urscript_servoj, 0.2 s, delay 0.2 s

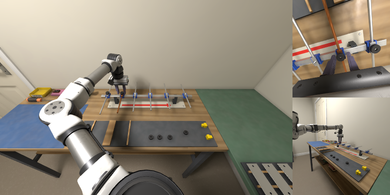R joints -55 96 85 77 85 96 160, 818 170 911, 0 -1 -100, 4 100 -1, 34. Torso joints 569. Base. Head 0 42. Camera 254 0 1368, 74 0 -67, 0 -100 0
servoj([-0.9635, 1.6809, 1.4856, 1.3387, 1.4750, 1.6752, 2.7998])
rq_move(177)
set_torso([0.569])
set_base([0.000, 0.000, 0.0000])
set_head([0.0015, 0.7313])

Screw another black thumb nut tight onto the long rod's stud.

servoj([-0.9609, 1.6980, 1.4751, 1.3316, 1.4627, 1.6900, 2.8028])
rq_move(178)
set_base([0.000, 0.000, -0.0004])
